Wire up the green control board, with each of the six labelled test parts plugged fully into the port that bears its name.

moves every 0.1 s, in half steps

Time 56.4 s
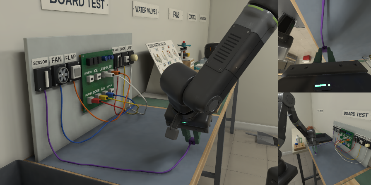C514 R537577427525582552410500543017e574453389

R451418520502450500500
R440436525502446500500
R434450525500446500500
R434458525500446500500
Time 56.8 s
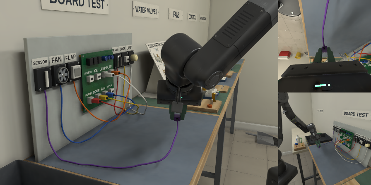C514 R524562432504582557400500506017e585448392

R438462525500446502500
R438462525500446502500
R440460525500446502500
R440462523500446502500
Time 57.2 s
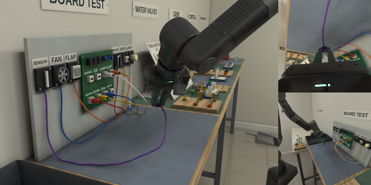C514 R511554437481582554406500466017e590446395

R440462523500446500500
R438462523502446500500
R434462525500446500500
R430462527500446500500
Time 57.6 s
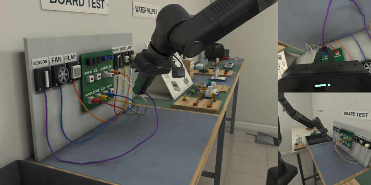C514 R497546442461582542427500432017e592446399

R422464532500446500500
R416470534502448502500
R416482534502460502500
R424496530500476500500
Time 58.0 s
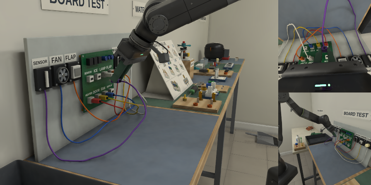C514 R479540450448582526455500411017e584449404

R445502520500488500500
R469502512
R488500505
hold
